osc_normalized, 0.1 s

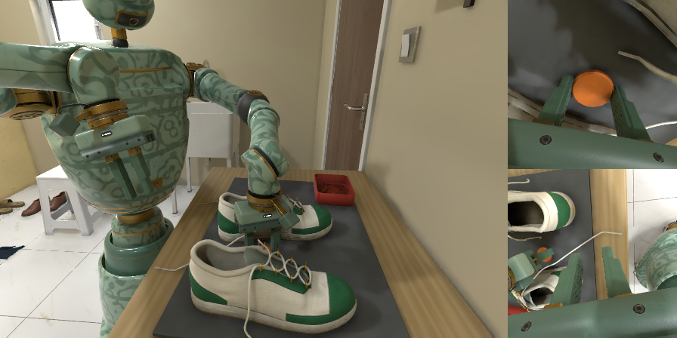R 436 -181 193, 31 8 -95, -72 -63 -29, 24. L 576 -2 21, -5 3 -100, -55 -84 0, 45. Base. Camera 871 -385 406, -59 72 -37, 77 64 0

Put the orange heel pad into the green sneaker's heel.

[0.000, 0.000, 0.000, 0.000, 0.000, 0.000, 0.57, -0.016, 0.005, 0.135, -0.002, -0.007, -0.011, 0.26, 0.000, 0.000, 0.000]
